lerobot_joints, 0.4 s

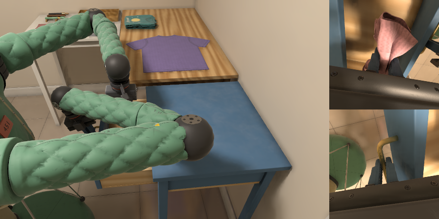R joints 89 10 -104 141 68 -97 57, 376 74 696, 29 -8 -95, 92 -25 30, 10. L joints 90 40 -89 134 90 -91 -11, 516 61 790, 0 0 -100, -96 27 0, 17. Torso joints 444. Base. Camera 403 -649 1401, 29 71 -65, 93 -37 1
{"right_j1.pos": 88.6, "right_j2.pos": 10.5, "right_j3.pos": -103.7, "right_j4.pos": 140.9, "right_j5.pos": 68.5, "right_j6.pos": -97.3, "right_j7.pos": 56.8, "right_grip.pos": 9, "left_j1.pos": 90.2, "left_j2.pos": 39.8, "left_j3.pos": -89.0, "left_j4.pos": 134.2, "left_j5.pos": 90.4, "left_j6.pos": -90.8, "left_j7.pos": -11.2, "left_grip.pos": 16, "t1.pos": 444.1, "forward.pos": 0.0, "left.pos": 0.0, "turn_left.pos": 0.0}

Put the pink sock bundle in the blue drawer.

{"right_j1.pos": 88.4, "right_j2.pos": 10.6, "right_j3.pos": -103.8, "right_j4.pos": 140.8, "right_j5.pos": 68.4, "right_j6.pos": -97.3, "right_j7.pos": 57.0, "right_grip.pos": 0, "left_j1.pos": 84.0, "left_j2.pos": 39.6, "left_j3.pos": -94.6, "left_j4.pos": 133.3, "left_j5.pos": 80.5, "left_j6.pos": -87.2, "left_j7.pos": -11.5, "left_grip.pos": 14, "t1.pos": 445.5, "forward.pos": 0.0, "left.pos": 0.1, "turn_left.pos": 0.0}
